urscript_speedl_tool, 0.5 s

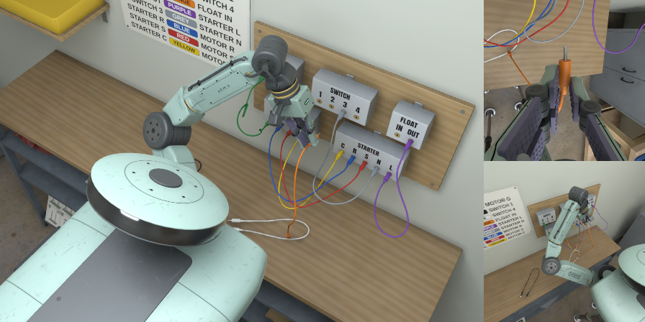R 147 972 870, 40 90 -16, 75 -42 -50, 10. Base. Camera 1410, -1 77 64, 100 1 0

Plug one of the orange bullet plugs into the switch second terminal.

speedl(in_tool([0.167, -0.062, 0.040, 0.09, 0.00, 0.01]), a=5)
rq_move(255)
set_base([0.000, 0.000, 0.000])
